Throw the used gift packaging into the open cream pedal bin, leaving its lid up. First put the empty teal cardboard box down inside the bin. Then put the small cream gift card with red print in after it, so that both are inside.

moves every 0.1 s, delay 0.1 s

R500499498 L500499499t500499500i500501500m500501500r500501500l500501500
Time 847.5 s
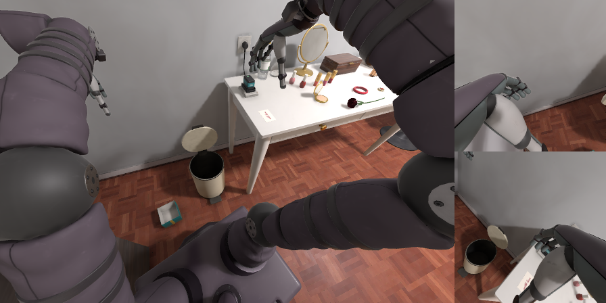C552 R528550367500600500444500583114t515476637i521609641m504609641r487610636l472611618e556529263 L386575367500600500555500417114t515524637i521391641m504391640r487390636l472389618e444535266

R501499497 L500506496t500489502i500512500m500512500r500512500l501510503
R503499493 L501518492t500487502l501512502
R506499489 L502535486500501500500t500484501i500511500m500512500r500512500l500514501
R509499484 L503550481t500487500i500512500m500512500r500512500l500511500
R511499481 L504562477500502500500t500488500i500512500m500512500r500512500l500511500
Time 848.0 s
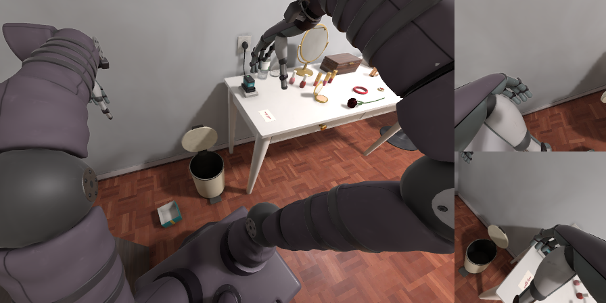C552 R529550365500600500444500583114t515476637i521609641m504609641r487610636l472611618e557530261 L387583365500600500555500416082t515505640i521408641m504408641r488407636l473407621e446534263

R512499479 L504568475t500488500i500512500m500512500r500512500l500512500
R512499478 L505570474500502500500t500489500i500512500m500512500r500512500l500511500
R512499478 L505571474500502500500t500493500i500507500m500507500r500507500l500503500
R512499479 L505571474500502500500t500499500i500501500m500499500r500504500l500502500
R513499479 L504571474t500502500i500505500m500505500r500504500l500504500
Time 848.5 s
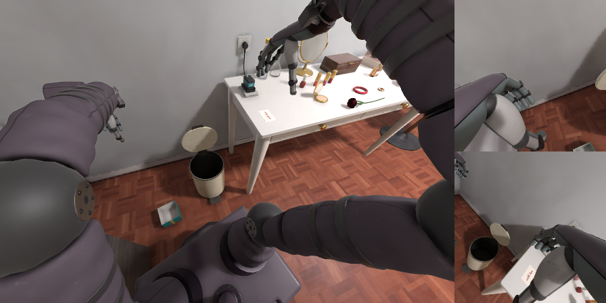C552 R534550357500600500444500583114t515476637i521609641m504609641r487610636l472611618e559532254 L389610356500600500553500415054t515491640i521422641m504422641r488423636l473420621e449531259

R513499479 L504571474500502500500t500501500i500505500m500505500r500504500
R513499479 L504572474t500498500m500505500
R512499479 L504572474t500499500m500501500
R512499479 L505572474500501500500t500494499i500503499m500502499
R512499478 L505571474501501500500t500501500i500501500m500501500
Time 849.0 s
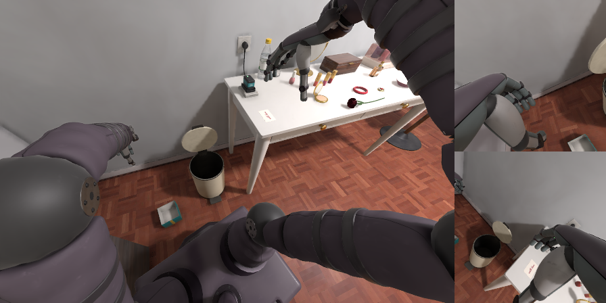C552 R539550350500600500444500583114t515476637i521609641m504609641r487610636l472611618e560535248 L390637347500600500551500414047t515490639i521428640m504427640r488426636l473424621e449533262

R513499478 L504571474t500496500i500502500m500501500
R513499479 L504571474501501500500t500500501i500498500m500499500
R513499479 L504571474500502500500m500499500
R512500479 L505571474t500501500
R512499479 L505571475
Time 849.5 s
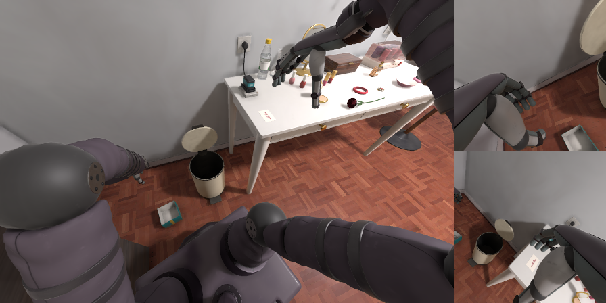C552 R543550342500600500444500583114t515476637i521609641m504609641r487610636l472611618e561538242 L392665337500600500549500413046t515489640i521427640m504427640r488426636l473424621e441539272

R512499479 L505572475
R512499479 L505572475500501499500
R512499479 L505572474
R512499479 L505571475
R512499480 L505566476501501500500
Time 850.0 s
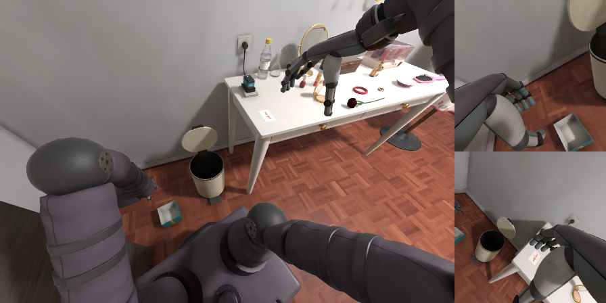C552 R548550334500600500444500583114t515476637i521609641m504609641r487610636l472611618e562541236 L394692328500600500548500412047t515489640i521427640m504427640r488426636l473424621e431552286

R510500483 L505558479
R508500486 L504546483
R506500489 L503535487
R504499492 L501523492
L501513495
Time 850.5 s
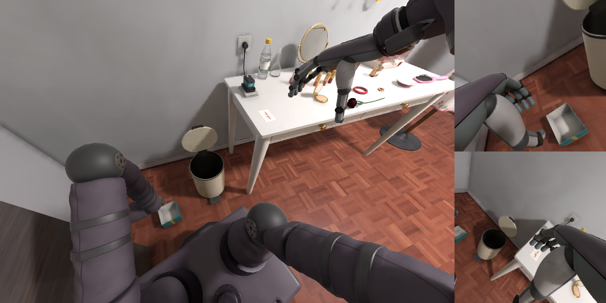C552 R551550330500600500444500583114t515476637i521609641m504609641r487610636l472611618e563544233 L395709322500600500548500412047t515489640i521427640m504427640r488426636l473424621e426565294

hold
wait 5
L499499499
hold
hold
hold
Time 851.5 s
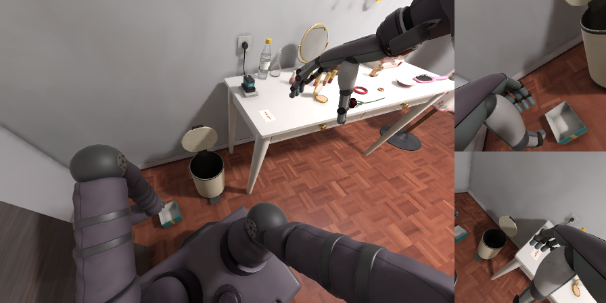C552 R552550329500600500444500583114t515476637i521609641m504609641r487610636l472611618e563544232 L395711321500600500548501412047t515489640i521427640m504427640r488426636l473424621e424568296

hold
R500500499 L500501500
R500505499e498505499 L500505500e497505499
R500511499e498512499 L500512500e497512499
R499519499e499520500 L500520500e498519499
R499526499e500526499 L500527500e499526500
R499533499e500530497 L500533500e499533502
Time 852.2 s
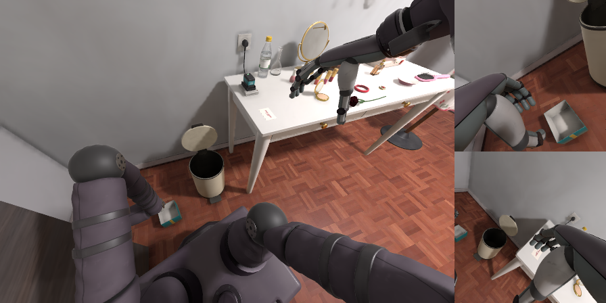C551 R554556331500600500444500583114t515476637i521609641m504609641r487610636l472611618e566549235 L397717322500600500549501413047t515489640i521427640m504427640r488426636l473424621e426573297

R500535499e500531497 L500534499e499534502
R500533499e500531498 L500533500e499533502
R500530499e500530499 L500531500e500531501
R500527499e500529500 L500528500e500529500
R500528499e500529500 L500528499e500529500
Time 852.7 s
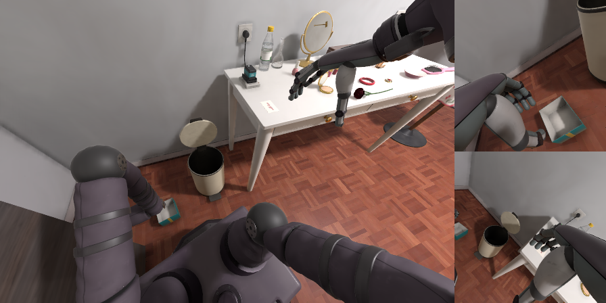C552 R554559329500600500445500583114t515476637i521609641m504609641r487610636l472611618e565550232 L397720322500600500548500412047t515489640i521427640m504427640r488426636l473424621e426575297

R500527499e500529500 L500527499e500527499
R500528499e500529500 L500528500e500528499
R500528499e500530500 L500529500e500529500
R500529499e500530500 L500529500e500529500
R500528499e500530500 L500529500e500529500
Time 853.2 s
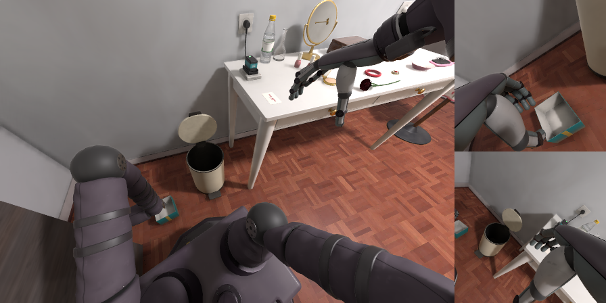C551 R557562332500600500444500583114t515476637i521609641m504609641r487610636l472611618e569553235 L401723324500600500548501412047t515489640i521427640m504427640r488426636l473424621e429578299

R499529499e500530500 L500529500e500529500
R499529499e500530500 L500529500e500529500
R499529499e500530500 L500529500e500529500
R500528499e500530500 L500529499e500529500
R500527499e500529501 L500527499e501527499
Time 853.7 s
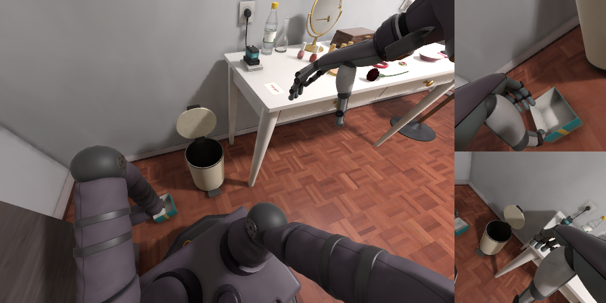C552 R557565329500600500445500583114t515476637i521609641m504609641r487610636l472611618e568557232 L401726322500600500548501412047t515489640i521427640m504427640r488426636l473424621e429582297

R500523500e499528503 L500523499e502524497
R500517500e499522503 L500517500e502517497
Le501510497
hold
hold
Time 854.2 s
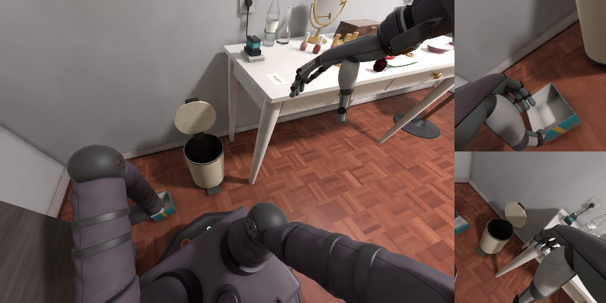C551 R554555331500600500444500583114t515476637i521609641m504609641r487610636l472611618e566548235 L398716322500600501549501413047t515489640i521427640m504427640r488426636l473424621e427572297

hold
L500502500t500499500m500501500r500501500l500501500
L500512499t500495500i500504500m500505500r500505500l500505500
L501525498r500505500
L502539498t500496500i500504500m500505500r500505500l500505500
L502549498499500499500t500496500i500504500m500505500r500505500l500505500
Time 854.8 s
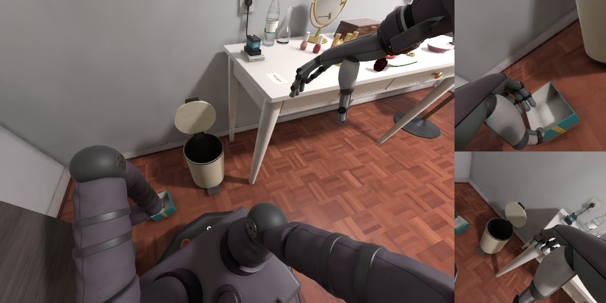C551 R554554331500600500444500583114t515476637i521609641m504609641r487610636l472611618e566548235 L398720322500600500548500413038t515484640i521431640m504432640r488431636l473429621e425577299

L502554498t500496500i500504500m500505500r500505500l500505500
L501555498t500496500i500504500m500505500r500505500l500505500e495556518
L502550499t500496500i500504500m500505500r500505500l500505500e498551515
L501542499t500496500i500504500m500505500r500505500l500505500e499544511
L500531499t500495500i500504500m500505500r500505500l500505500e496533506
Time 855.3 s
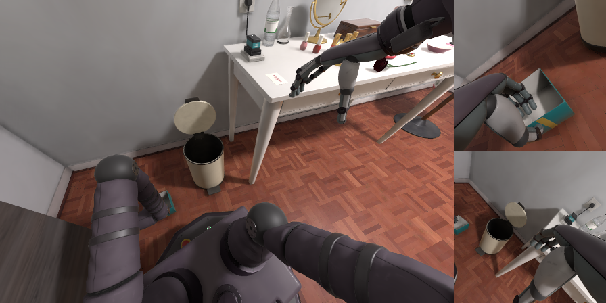C551 R554555331500600500444500583114t515476637i521609641m504609641r487610636l472611618e566548235 L399738321501600499548499413026t515479640i521437640m504439640r488439636l473436621e424593305

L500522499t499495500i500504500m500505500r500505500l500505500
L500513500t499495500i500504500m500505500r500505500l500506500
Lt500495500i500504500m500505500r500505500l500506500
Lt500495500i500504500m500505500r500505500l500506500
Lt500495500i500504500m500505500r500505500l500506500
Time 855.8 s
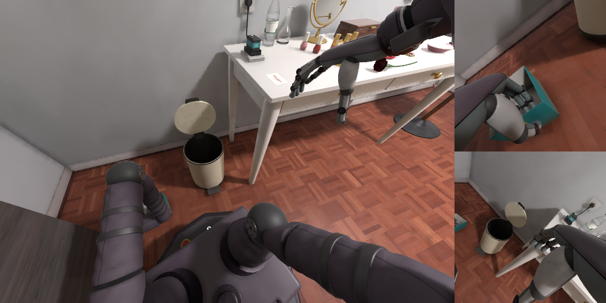C551 R554555331500600500444500583114t515476637i521609641m504609641r487610636l472611618e566548235 L399747321501600499549499413011t515472640i521443640m504448640r488447636l473445621e423603307

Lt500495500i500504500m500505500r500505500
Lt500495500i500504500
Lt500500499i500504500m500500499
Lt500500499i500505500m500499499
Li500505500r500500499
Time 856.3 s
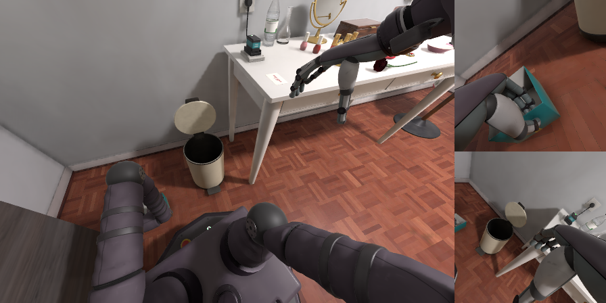C551 R554555331500600500444500583114t515476637i521609641m504609641r487610636l472611618e566548235 L399747321501600499548499413002t515468640i521450640m504452641r487453637l473451621e423603307

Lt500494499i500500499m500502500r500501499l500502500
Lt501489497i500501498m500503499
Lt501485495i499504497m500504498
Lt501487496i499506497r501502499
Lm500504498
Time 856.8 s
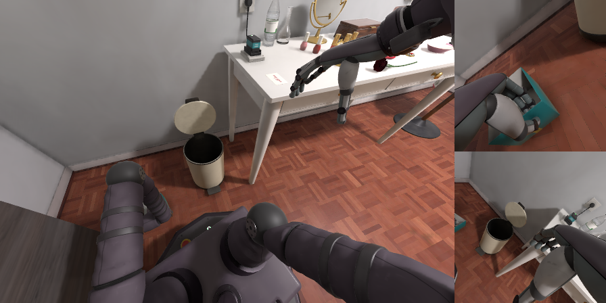C551 R554555331500600500444500583114t515476637i521609641m504609641r487610636l472611618e566548235 L399747321501600499549499413000t515465639i521451640m504452640r487453636l473453621e423603307

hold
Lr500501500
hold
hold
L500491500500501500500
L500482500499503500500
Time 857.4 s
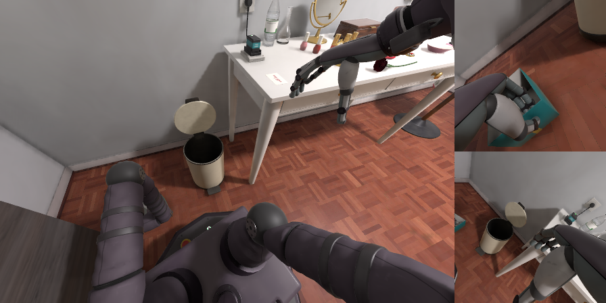C551 R554555331500600500444500583114t515476637i521609641m504609641r487610636l472611618e566548235 L399747321501600499549499413000t515465639i521451640m504452640r488454636l473453621e423603307

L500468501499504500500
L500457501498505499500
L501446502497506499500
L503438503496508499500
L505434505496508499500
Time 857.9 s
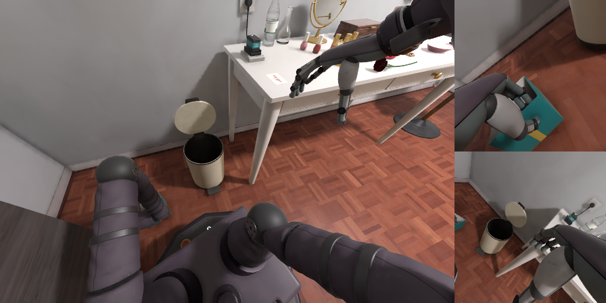C551 R554555331500600500444500583114t515476637i521609641m504609641r487610636l472611618e566548235 L399736322501600498544497410000t516464639i521450640m504452640r488454636l473453621e423591304

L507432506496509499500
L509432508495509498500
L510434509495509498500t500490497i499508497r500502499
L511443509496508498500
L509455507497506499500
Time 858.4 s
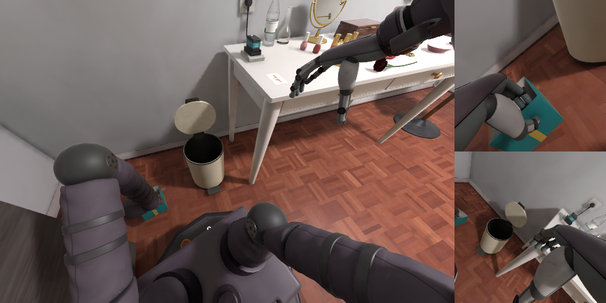C551 R554555331500600500444500583114t515476637i521609641m504609641r487610636l472611618e566548235 L402708324502600491532491406000t516464639i521450640m504452640r488454636l473453621e428561289

L506471505
L504484503499502500500
hold
hold
hold
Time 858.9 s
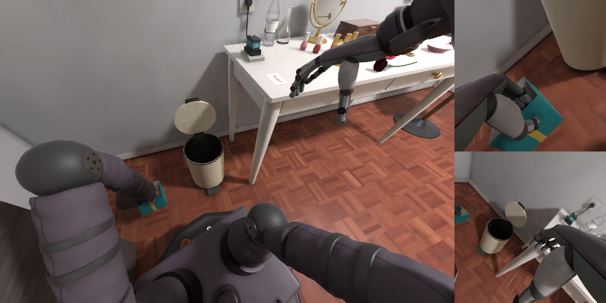C551 R554555331500600500444500583114t515476637i521609641m504609641r487610636l472611618e566548235 L404699326502599489528489405000t516464639i521450641m504452640r487454636l473453621e430555285

hold
L505488502499502499500
L511475505498504498500t499490497
L520457509497506497500
L527444511496508497500
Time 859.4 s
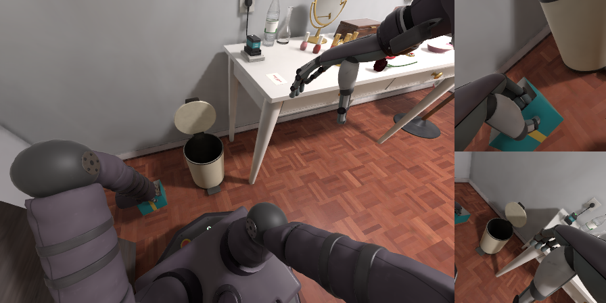C551 R554555331500600500444500583114t515476637i521609641m504609641r487610636l472611618e566548235 L405696326503599488527488404000t515464639i521450641m504452640r487454636l473453621e430553283

L532435512495509496500
L535431513495510496500
L535430513495510495500
L535430514495510495500
L536430515495510495500
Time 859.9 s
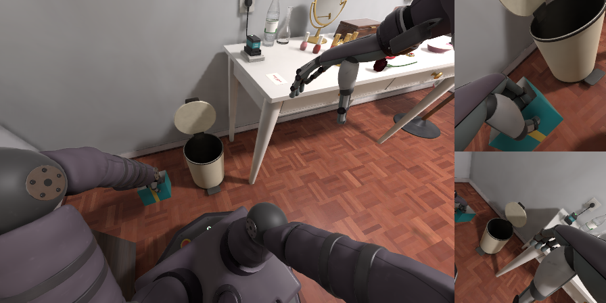C551 R554555331500600500444500583114t515476637i521609641m504609641r487610636l472611618e566548235 L417673331506598482515481403000t515464639i521450641m504452640r487454636l473453621e436540267

L537431518494510495500
L539434522494510495500
L541438528494511495500
L543444535495511495500
L545451541495511495500
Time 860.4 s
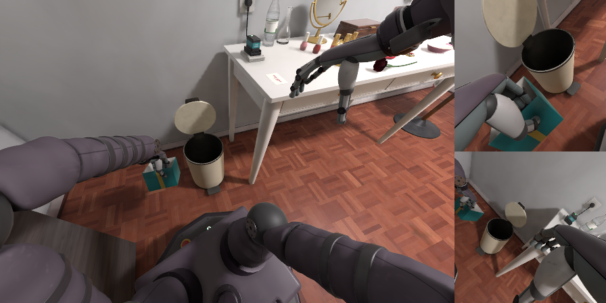C551 R554555331500600500444500583114t515476637i521609641m504609641r487610636l472611618e566548235 L433646339510596473499473404000t515464639i521450641m504452640r487454636l473453621e436534255

L547459548495510495500
L548467553495510495500
L547476558495509495500t498491497m501505497
L546485561495509495500
L545493564496508495500
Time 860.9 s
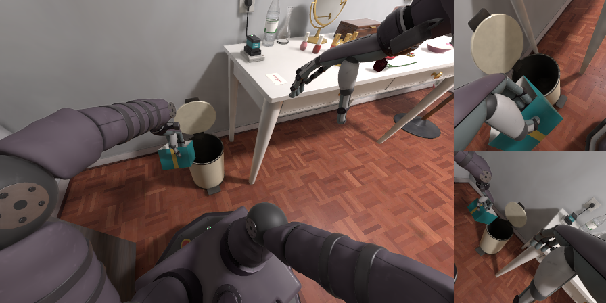C551 R554555331500600500444500583114t515476637i521609641m504609641r487610636l472611618e566548235 L448632356511593466486468406000t515464639i521450641m504452640r487454636l473453621e439539265

L543499565497507496500
L538502559498506497500
L532503551498504497500
L524503539499503498500
L517502529499502498500
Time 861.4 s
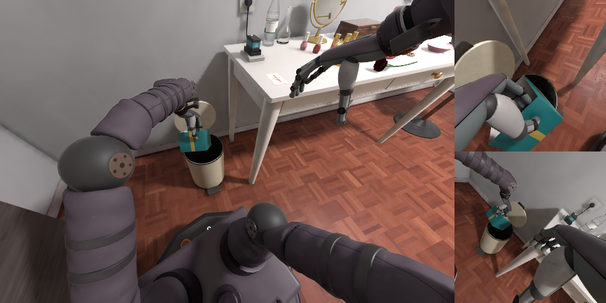C551 R554555331500600500444500583114t515476637i521609641m504609641r487610636l472611618e566548235 L465631380512591460475463410000t515465639i521450640m505453640r487454636l473453621e447560291

L511501517
hold
hold
L500499501
hold
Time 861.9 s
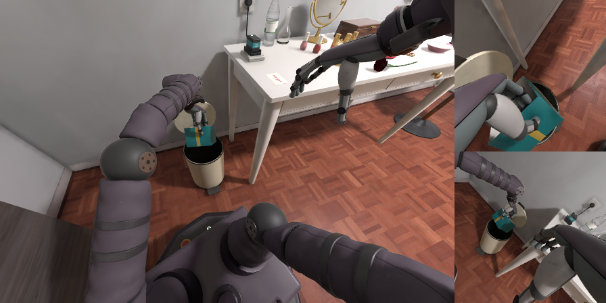C551 R554555331500600500444500583114t515476637i521609641m504609641r487610636l472611618e566548235 L469632386512590459473463411000t515465639i521450640m505453640r487454636l473453621e449565295

hold
L499509501501503500500
L497520502500507500500
L495538503500510499500
L494551505499512499500
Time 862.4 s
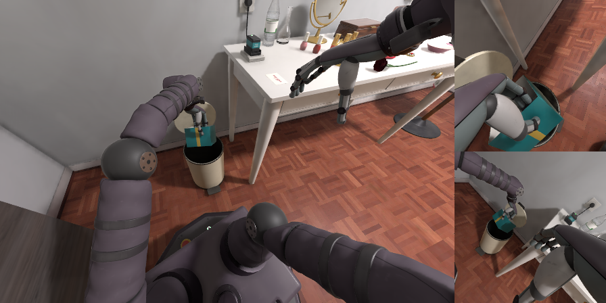C551 R554555331500600500444500583114t515476637i521609641m504609641r487610636l472611618e566548235 L469634386511590459471463412000t515465639i521450640m505453640r487454636l473453621e449566296

L494560506500510499500
L496564506500507500500
L496566506
L498566504
L498567503
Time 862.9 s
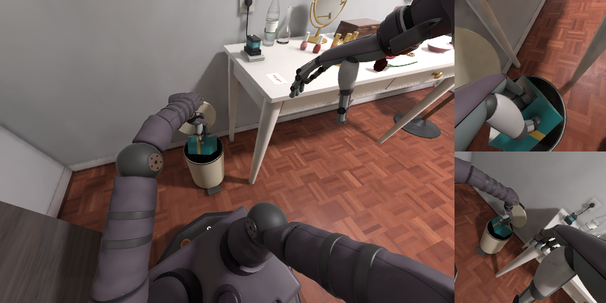C551 R554555331500600500444500583114t515476637i521609641m504609641r487610636l472611618e566548235 L466658389507590457460463416000t515465639i521450640m505453640r487454636l473453621e447580303

L499567502
L499567501
L500567500
L500567499
L500567499
